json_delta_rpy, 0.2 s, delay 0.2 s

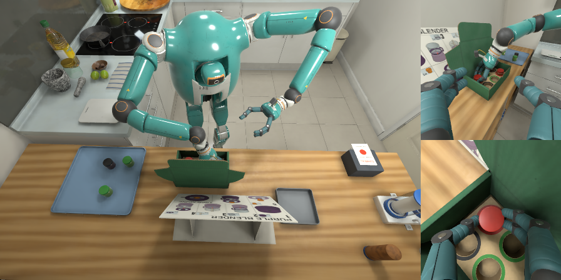R 549 -84 49, 44 24 -87, 56 -83 5, 35, tips 0 -26 145, 12 26 146, -12 26 146. L 429 95 219, 30 -93 -21, -95 -30 1, 84, tips 0 51 145, 12 -50 146, -12 -50 147. Base. Camera 872 -180 882, -52 12 -85, 24 97 -1

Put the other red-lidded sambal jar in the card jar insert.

{"right": {"grip": 0.27, "thumb": {"thumb_x": 0.0, "thumb_y": -14.2, "thumb_z": 3.7}, "index": {"index_x": 0.0, "index_y": 12.4, "index_z": 3.1}, "middle": {"middle_x": 0.0, "middle_y": 13.4, "middle_z": 3.0}}}
